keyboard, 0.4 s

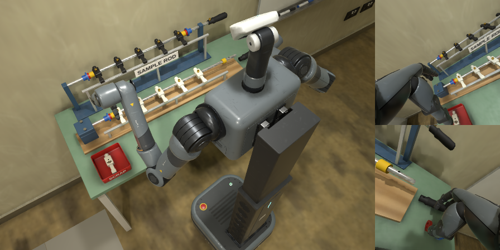R 330 1308 1265, 0 100 0, -31 0 95, 27, tips 17 16 124, 26 76 125, 6 44 74, -13 40 66. L -357 1018 729, 0 100 0, 63 0 -78, 96, tips 17 13 122, 29 -106 123, 6 -107 125, -18 -107 121. Base. Camera 1390, -4 85 53, 100 4 0

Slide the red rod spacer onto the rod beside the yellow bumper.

R> d14 f6 w2 q1 x1
